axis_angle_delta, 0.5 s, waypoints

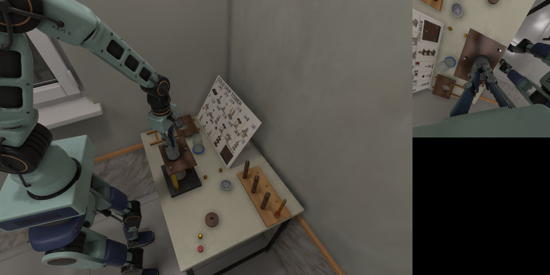R 382 121 251, 0 0 -100, -64 -77 0, 11. Base. Camera 424 -428 874, 12 66 -74, 97 -23 -4

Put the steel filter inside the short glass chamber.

position: 0.0 0.0 -1.0; rotation: 0.05 -1.00 -0.01 0.4; gripper: 0.0
